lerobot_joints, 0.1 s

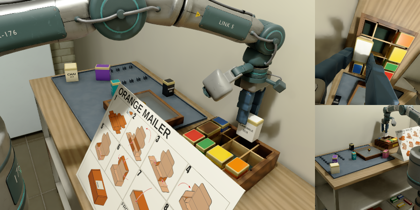R joints 7 72 35 0 73 -112, 797 -100 148, 0 -1 -100, -97 -26 0, 37. Torso joints 258. Base. Camera 282 -563 565, 38 77 -51, 91 -42 4
{"j1.pos": 7.3, "j2.pos": 72.1, "j3.pos": 34.8, "j4.pos": -0.5, "j5.pos": 72.7, "j6.pos": -112.3, "grip.pos": 41, "t1.pos": 257.7, "forward.pos": 0.0, "left.pos": 0.0, "turn_left.pos": 0.0}

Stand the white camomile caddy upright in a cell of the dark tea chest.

{"j1.pos": 7.1, "j2.pos": 72.8, "j3.pos": 35.7, "j4.pos": -0.7, "j5.pos": 70.8, "j6.pos": -112.3, "grip.pos": 30, "t1.pos": 257.7, "forward.pos": 0.0, "left.pos": -0.3, "turn_left.pos": 0.0}
